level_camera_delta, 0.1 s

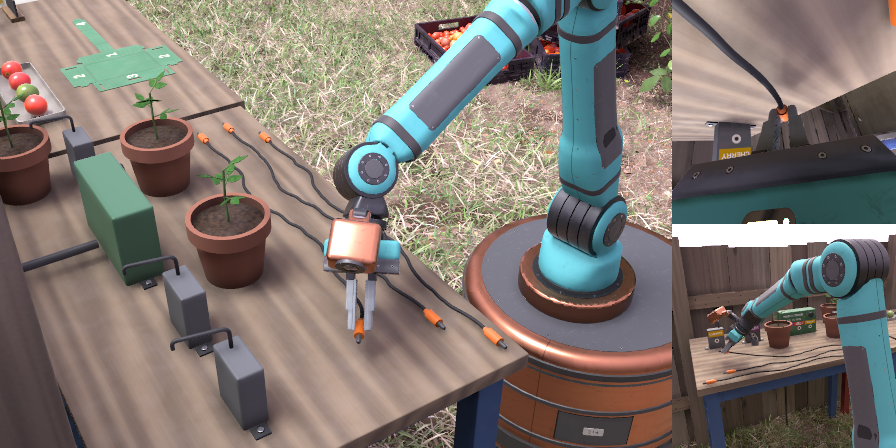R 16 807 920, -6 76 -65, 100 -1 -9, 13. Camera 1661, -1 57 82, 100 2 0

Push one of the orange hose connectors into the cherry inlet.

R478493494500526501487
